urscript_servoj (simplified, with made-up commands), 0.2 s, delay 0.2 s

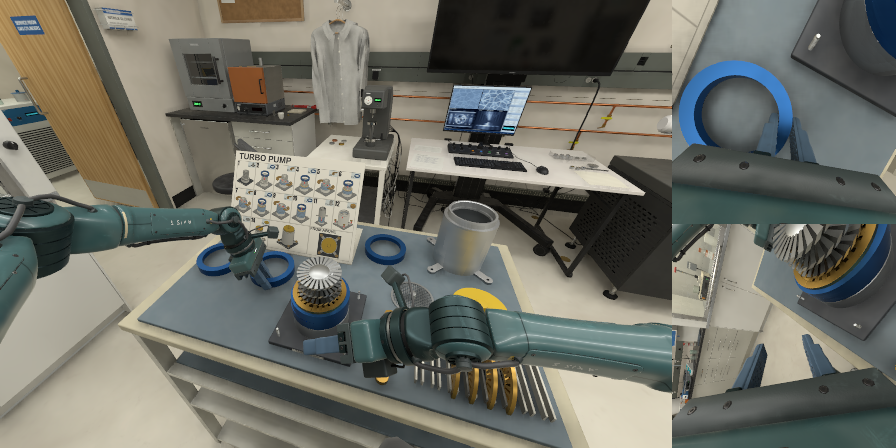R joints 72 34 -92 125 -120 35 64, 335 81 157, 9 81 -59, 58 -52 -63, 50. L joints 88 46 -117 68 -59 55 -71, 550 295 29, 6 -33 -94, -98 -18 0, 17. Torso joints 461. Base. Head 11 34. Camera 116 17 547, 81 16 -57, 20 -98 0
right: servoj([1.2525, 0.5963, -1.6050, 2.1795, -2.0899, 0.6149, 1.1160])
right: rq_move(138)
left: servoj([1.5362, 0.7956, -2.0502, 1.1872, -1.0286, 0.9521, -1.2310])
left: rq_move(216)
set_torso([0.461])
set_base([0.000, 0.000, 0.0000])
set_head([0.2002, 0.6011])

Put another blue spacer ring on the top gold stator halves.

right: servoj([1.3714, 0.1884, -1.6452, 1.9840, -2.1945, 0.9492, 1.1813])
left: servoj([1.6155, 0.9127, -2.0503, 1.3358, -1.0798, 1.0368, -1.3485])
left: rq_move(254)
